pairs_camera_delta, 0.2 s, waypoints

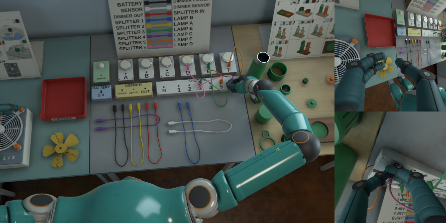R 288 -126 1371, -26 -20 95, -82 57 -10, 0, tips 0 -7 144, 12 -2 143, -12 13 147. L -522 -10 1073, 44 -3 90, 89 -9 -44, 20, tips 0 19 145, 12 -18 147, -12 -19 147. Base. Camera 1270, 0 -37 -93

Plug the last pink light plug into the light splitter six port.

R: position x=+0 y=+1 z=+1 rotation rx=-1.1 ry=+0.3 rz=-0.2 thumb thumb_x=+0 thumb_y=+22 thumb_z=-13 index index_x=+0 index_y=-8 index_z=-4 middle middle_x=+0 middle_y=-22 middle_z=-10 | L: position x=+1 y=-2 z=+1 rotation rx=-0.1 ry=+0.0 rz=+0.0 grip=-1 thumb thumb_x=+0 thumb_y=+0 thumb_z=+0 index index_x=+0 index_y=+0 index_z=+0 middle middle_x=+0 middle_y=+0 middle_z=+0 | base forward=+0 left=+0 turn_left=+0.0
